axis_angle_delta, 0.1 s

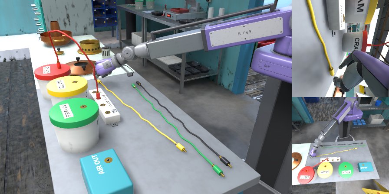R 554 -688 37, -4 -74 -67, 100 -5 0, 12, tips 15 26 122, 15 69 123, 7 36 86, -8 32 78, -18 32 71. Base. Camera 1045 359 521, -54 -70 -47, -80 61 0

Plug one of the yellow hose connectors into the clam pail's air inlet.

position: -0.2 0.0 -0.5; gripper: 1.2; thumb: 0.0 0.0 0.0; index: 0.0 0.0 0.0; middle: 0.0 0.0 0.0; ring: 0.0 0.0 -0.1; little: 0.0 0.0 0.0
